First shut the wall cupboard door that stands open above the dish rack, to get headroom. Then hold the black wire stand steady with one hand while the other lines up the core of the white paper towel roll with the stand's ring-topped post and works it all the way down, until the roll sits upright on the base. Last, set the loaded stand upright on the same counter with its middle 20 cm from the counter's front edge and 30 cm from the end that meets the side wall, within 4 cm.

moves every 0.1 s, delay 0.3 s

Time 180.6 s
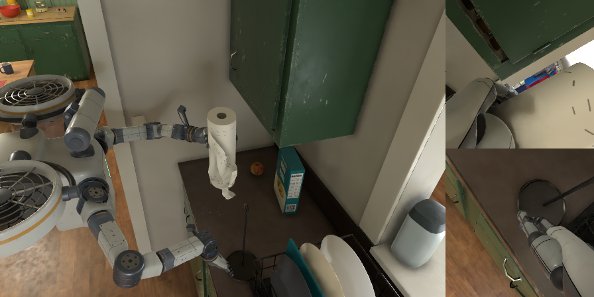C537 R486773416463589473572545553029t557604574i527643597m504653603r482644598l461619590e435701378 L502666484542483411410501457089t509512622i521408626m504408626r488407622l472400605e421706561

R501514501 L505483492500501500500
R501517502 L509476486
R501517501t499500500 L512472481500502500500
R501513501t498501500 L515478473500502500500e517476477
R501508501 L518487467500502500500
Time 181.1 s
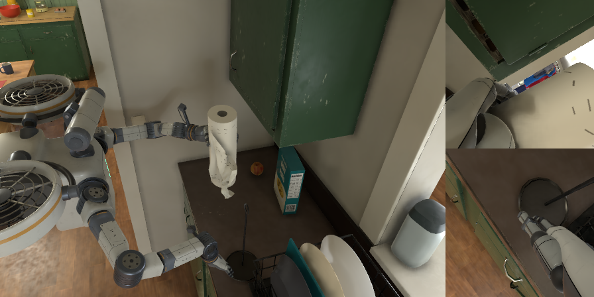C537 R487777416463589473571546553030t557603574i527644597m504653602r482645598l461620589e437703379 L504661481541483410409501458089t509512622i521408626m504408626r488407622l472400605e425701558

R501505500t499500500 L520495464500502501500
R500505499 L519499463500503501500
R499505500 L519500462
R500504500t500501500e500500500 L519500462499502500500e510487462
R500502500 L519501464499502500500e506481465
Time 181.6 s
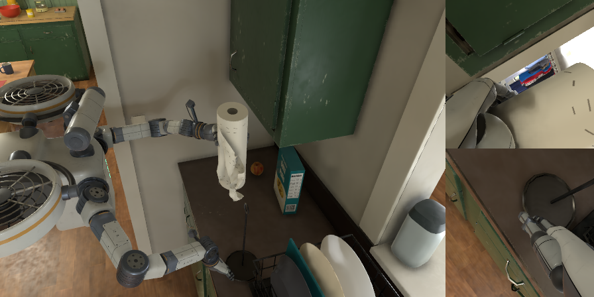C537 R487783416463589473572546553030t556604574i527644597m504653602r482645598l461620589e437704380 L513653465537483409407501462089t509512622i521408626m504408626r488407622l472400605e433692542

L517501468500502500500e504478466
L514500474
L510500481500501501500
L505500490
L502499497
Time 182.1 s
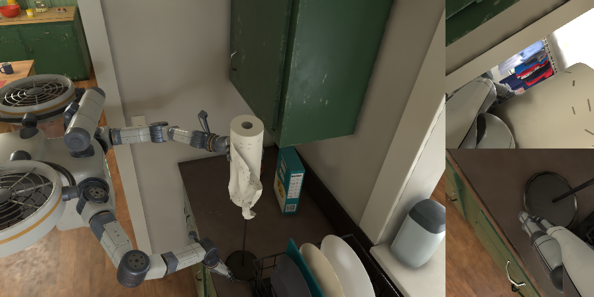C537 R487784416464589473572546553029t556604574i527644597m504653602r482645598l461620588e438704381 L523653446533483407406502466089t509512622i521408626m504408626r488407622l472400605e437683523

hold
hold
hold
hold
hold
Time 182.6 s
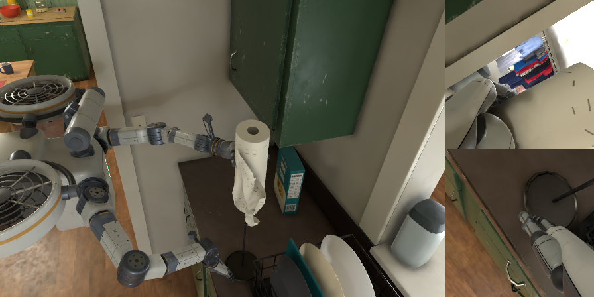C537 R487784416464589473572545553029t556604574i527644597m504653602r482645598l461620588e438704381 L525653442532483407406501467089t509512622i521408626m504408626r488407622l472400605e436682519

hold
hold
hold
hold
hold
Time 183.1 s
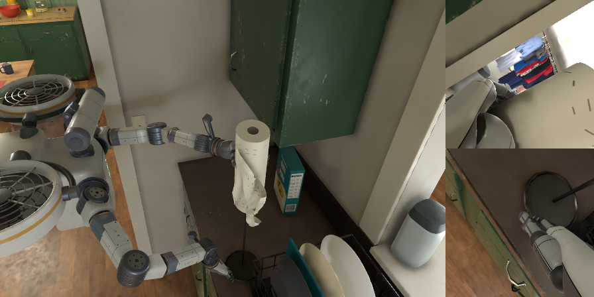C537 R487784416464589473572546553029t556604574i527644597m504653602r482645598l461620588e438704381 L525653442532483407406501467089t509512622i521408626m504408626r488407622l472400605e436682519

hold
hold
hold
R500502500 L499505504499500500500
R500503500 L499510507
R500504500 L499512508
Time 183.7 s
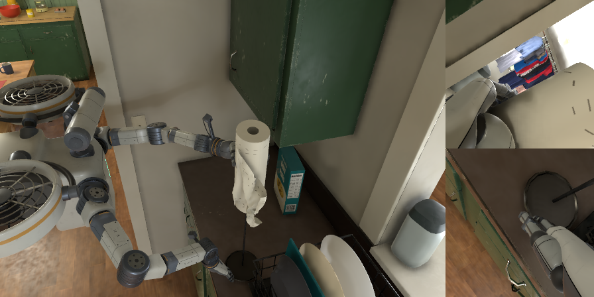C537 R487784416464589473572546553029t556604574i527644597m504653602r482645598l461620588e438704381 L525653442532483407406501467089t509512622i521408626m504408626r488407622l472400605e436682519

R500504500m501500500 L499512504
L500512502
L500511500e500510502
L500511500e500508501
R499501500m500498502 L500511500e500507501
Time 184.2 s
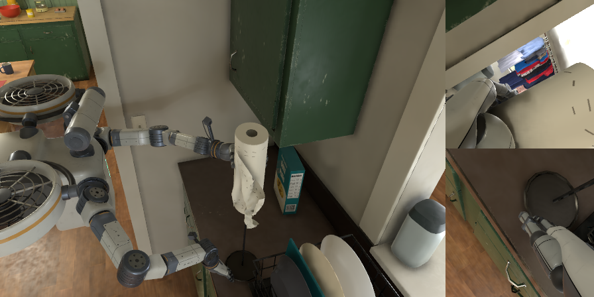C537 R487785416464589473572545553030t556604574i527644597m504655600r482645598l461620588e438705381 L524658445533482407406500467089t509512622i521408626m504408626r488407622l472400605e437689523

Rm500497503 L500512499m500514500r501504500e500508500
L500512500e500510500
Rm501497504 L500511500e499511500
L500511500e498510501
Rm501496505 L500511500e499509500
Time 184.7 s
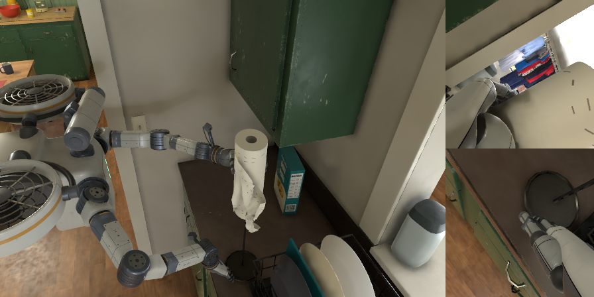C537 R487785416464589473572545553030t556604574i527644597m504655600r482645598l461620588e438705381 L524664445532482407406500467089t509512622i521408626m504408626r488407622l472400605e437692523

L500511500e498509501
L500506500e499505500
Rm500496505 L500502500e500501500
Rm500495505
hold
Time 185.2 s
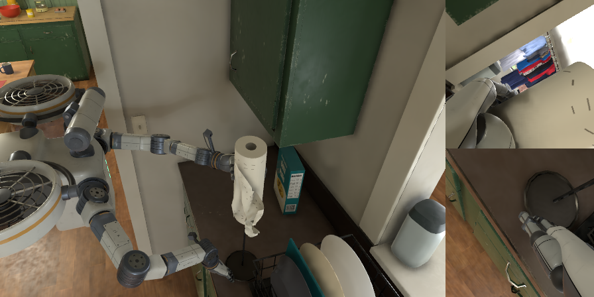C537 R487785416464590473572545553030t556604574i527644597m504655601r482645598l461621588e438705381 L524671445532482407406500467089t509512623i521408626m504408626r489407622l472400605e436699523

Rm501496504
Rm501495505
hold
hold
Rm501494506
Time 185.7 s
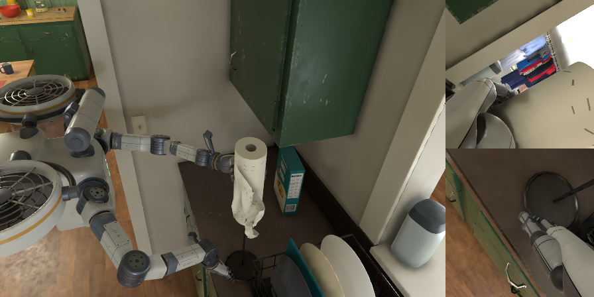C537 R488785416465590473572544553030t556604574i527644597m504654601r482645598l461621588e438705381 L524671445532482407406500467089t509512623i521408626m504408626r489407622l472400605e436698523

hold
Rm501495506
hold
Rm500495506
hold
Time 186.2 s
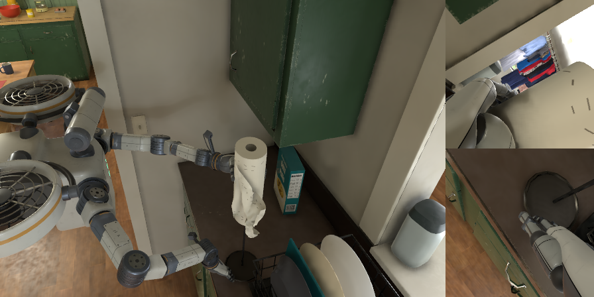C537 R488785416464590473572545553029t556604574i527644597m505653602r482645598l461621588e438705381 L524671445532482407406500467089t510512623i521408626m504409626r489407622l472400605e436698523

L500502500
R499502499 L500512500500502500500
R499503499 L501522500500504499500
Rm499495505 L502530501500505499500
L502534500500506500500
L502535500500507500500
L502536500501507500500
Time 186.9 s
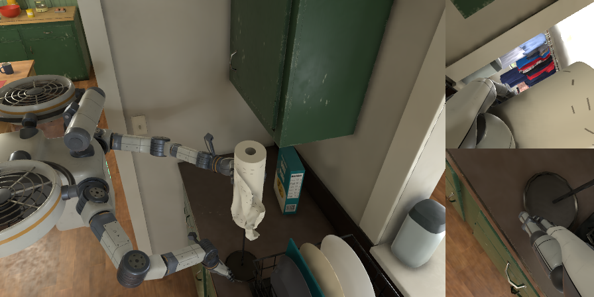C537 R488786416465590473572544553029t556604574i527644597m505653602r482645598l461621588e438705381 L524677445528482406404501471089t510512623i521408626m504409626r489407622l472400605e436704522

L501535500501506500500
L501533500500504500500e499505492
L501528500500502500500
L501518501
L501510501
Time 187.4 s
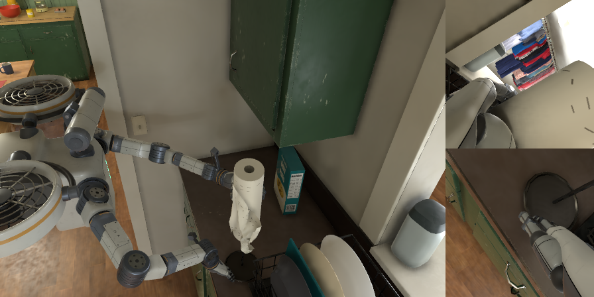C537 R488786417465590473572544554029t556604574i527644597m504653602r482645598l461621588e438705381 L525695445518482403402501482089t510512623i521408626m504409626r489407622l472400605e434708520

hold
Rm500496505
hold
hold
L501501501
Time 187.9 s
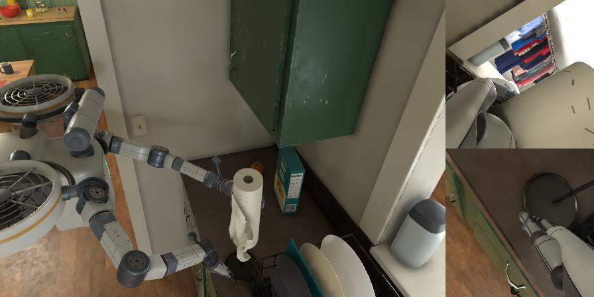C537 R488786417465590473572544554029t556604574i527644597m504653602r482645598l461621588e438705381 L525703445516482403401501484089t510512623i521408626m504409626r489407622l472400605e434710517

Re501503501 L501503501e501501502
L500506501t499469505e501505502
R498501499m499496505e500507499 L500508501e500508502
Re499508499 L501510501e500510501
Re499509498 L501512501e500513501
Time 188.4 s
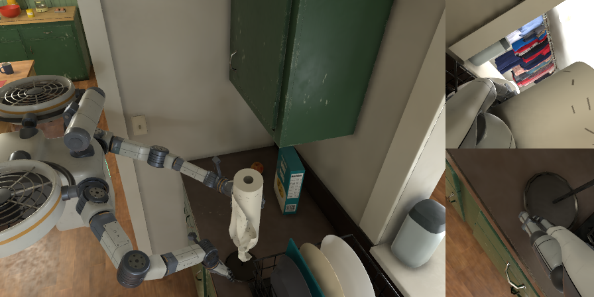C537 R488786416465590473572544554030t556604574i527644597m505654602r482645598l461621588e438705381 L525704445516482403401501484089t510512623i521408626m504409626r489407622l472400605e434710517

R499500498m500493508e499510498 L501514501e500515501
Rm500492508e499512498 L501516501e500516501
Rm500492508e499513498 L501518501e500518501
Re499514498 L500519501e500519501
Rm500496504e499514498 L500520501e500520500
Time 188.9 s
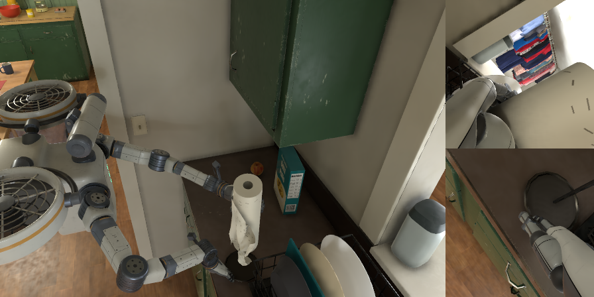C537 R487786416465590474572544554030t556604574i527644597m504654602r482645598l461621588e437709379 L525710445516482403401501484089t509511623i521407626m504408627r489407622l472400605e434716517

Re499514499 L500521501t502471505e500520499
Re499514499 L500522500e500521499
Re499515499 L500521500e500521499
R498500498e499515499 L500522500e500521499
Rm499494505e500516499 L500521499e500520499
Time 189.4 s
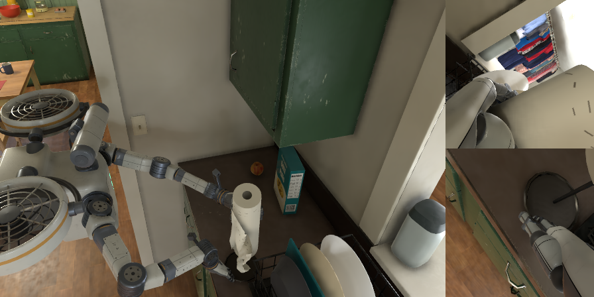C537 R487786417465590474572544554030t556604574i527644597m504654601r482645598l461621588e435718377 L525722445516482403401501484088t508511623i521407626m504408627r489406622l472400605e434729517

Rm499494506e500517500 L499520499e500521500
Re501516500 L499519499t503471505e500520501
Rm500494507l500499500e501515500 L500518500e500519501
R499500498499500501500e501516500 L500516500e501518501
R499501498l500499500e501515501 L500514500e501518502
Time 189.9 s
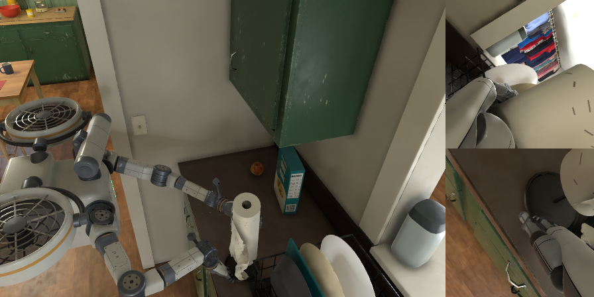C537 R487786417464590474572544554030t556604574i527644597m504654601r482645598l461621588e434726377 L525734445516482403401501484088t508511623i521407626m504408627r489407622l472400605e434740517

Rl499504495e502512501 L500512500e500514501
Re502509501 L500510500e500511500
Re502507501 L500508499e500508500
Rm499495505 L500506499e500506499
hold
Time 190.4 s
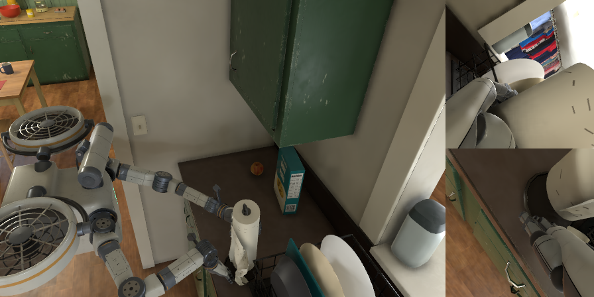C537 R488786416465590474572544554029t556604574i527644597m505653602r482645598l461619590e434733376 L525742445516482403401501484088t509511623i521407626m504408627r489407622l472400605e434749518

hold
L499501500
hold
hold
hold
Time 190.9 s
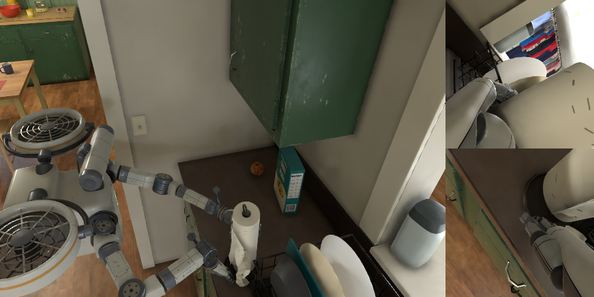C537 R487786416465590474572544554029t556604574i527644597m504652603r482645598l461620588e435734376 L525744445516482403401501484088t510511623i521407626m504408627r489407622l472400605e434750517

hold
hold
hold
Rm500496505
hold
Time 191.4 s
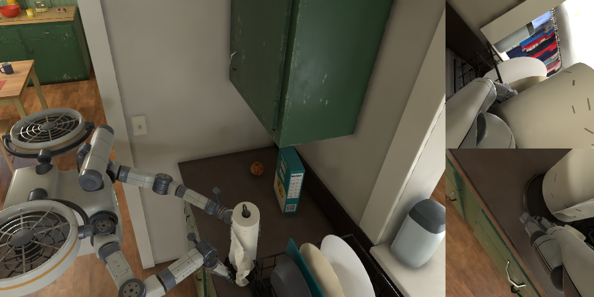C537 R488786416464590474572544554029t556604574i527644597m504652603r482645598l461620588e435734376 L525744445516482403401501484088t509511623i521407626m504408627r489407622l472400605e434750518

L501502500
Rm500496504 L501504500
L501505500
Rm500497504 L501506500
L501506501
Rm500497504 L501506501
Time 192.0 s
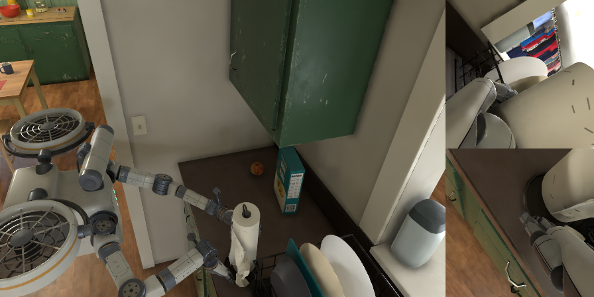C537 R487786416465590474572544554029t556604574i527644597m504653603r482645598l461620588e434734376 L525746445516482403401501484088t510511623i521407626m504408627r489407622l472400605e434751517

Rm500493507 L500505500
Rm500493507 L500505499
Rm499497502 L500504499
Rm499496503 L500503500
Rm499498502 L500503500
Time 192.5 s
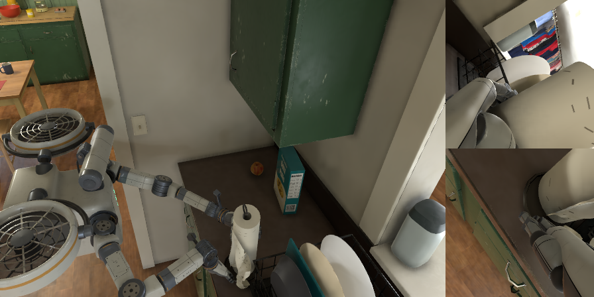C537 R488786416465590474572544554029t556604574i527644597m505653603r482645598l461620588e434734376 L525748445516482403401501484088t510511623i521407626m504408627r489407622l472400605e434751515

L501504501
Rm500497504 L501505501
R500500500500500500500 L500500500500500500500t499471504i500520500m500515498r499505500
Rm500496504 L501500501
hold
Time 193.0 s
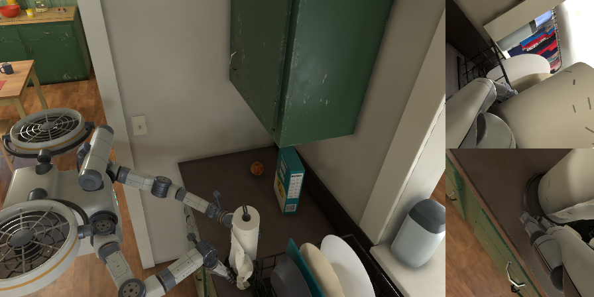C537 R487786416464590473572545554030t556604574i527644597m504654601r482645598l461621588e434734376 L525749445515482403401501484089t511511623i521407626m504408627r489407622l472400605e433751514

hold
Li500518501m500513499r500505500
hold
hold
hold
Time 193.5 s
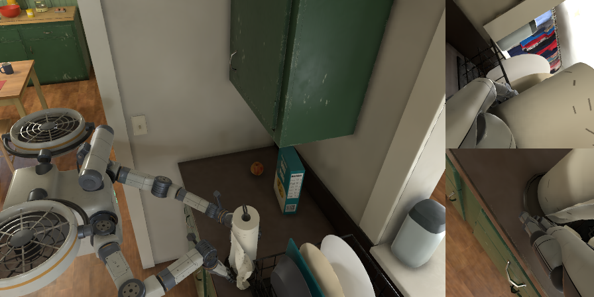C537 R487786416465590474572544554029t556604574i527644597m504653602r482645598l461621588e434734376 L525749445515482403401501484088t510512623i521408626m504409626r488407621l472400605e433751514

Lt498469504
hold
hold
hold
hold
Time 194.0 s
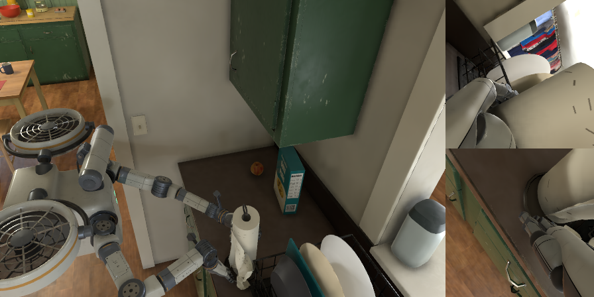C537 R487786416465590474572544554029t556604574i527644597m504653602r482645598l461621588e434734376 L525749445515482403401501484088t510511623i521408627m504409626r488407621l472400605e433751514

L500500500
Rm501497504
hold
Rm501498503
Lt498474504i499516500m501512499r501505500
Rm500498502 Lt499489503i500507501m500505500r500502500
